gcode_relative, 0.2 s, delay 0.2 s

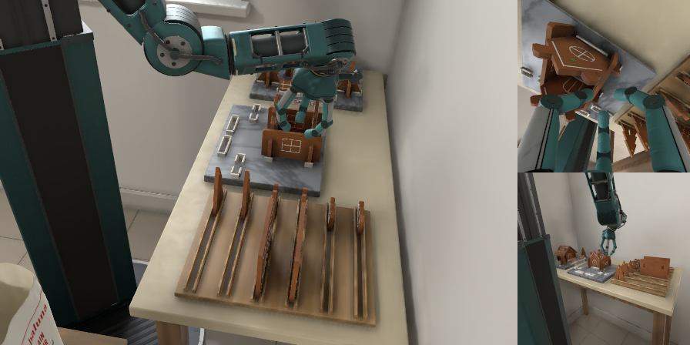R 171 448 120, -18 -10 -98, 74 -67 -6, 37, tips 0 -26 152, 24 14 152, -23 14 152. Base. Camera 823 -107 658, -64 45 -62, 54 84 5

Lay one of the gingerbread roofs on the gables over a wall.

G91 G1 X46.0 Y-27.2 Z4.7 A2.3 B3.0 C-4.7 S37.2
